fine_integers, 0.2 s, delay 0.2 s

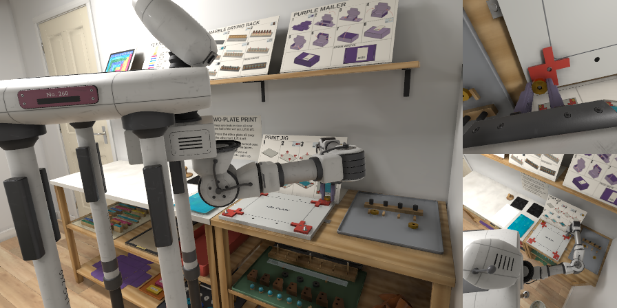R 690 364 840, 0 0 -100, -78 63 0, 27. Base. Camera 238 -739 1326, 5 97 -23, 99 -7 -7
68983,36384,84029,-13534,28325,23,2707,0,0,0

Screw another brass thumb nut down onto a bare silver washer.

68785,36172,84025,-418,31461,-55,1807,-11,3,0
